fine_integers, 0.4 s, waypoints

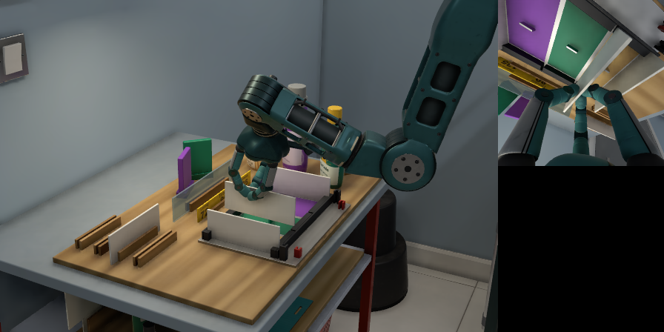R 411 -180 961, 21 -18 -96, 52 85 -5, 0, tips 0 -11 152, 6 3 152, -6 3 150. Base. Camera 490 1038 1519, -6 -92 -38, -100 6 0
41069,-17982,96076,7662,27789,-1798,0,0,-1141,15221,592,342,15182,-573,331,14970,0,0,0

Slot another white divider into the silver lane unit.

41054,-18076,95411,7568,27316,-1933,962,0,948,13940,-1108,-858,13882,1427,-869,13370,107,0,-7
